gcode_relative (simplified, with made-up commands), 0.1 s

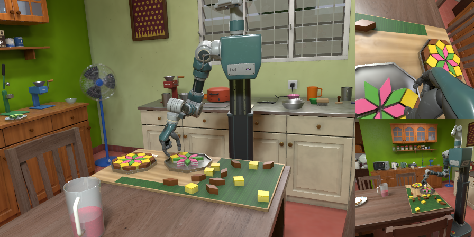R 331 -299 821, -17 28 -95, 56 -77 -32, 27, tips 15 17 124, 16 76 126, 6 43 73, -10 40 65, -22 39 59. Base. Camera 1658 109 1302, -94 -27 -22, -26 96 -6

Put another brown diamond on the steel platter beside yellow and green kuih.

G91 G1 X12.7 Y10.1 Z0.6 A-0.9 B-0.5 C2.0 S27.2
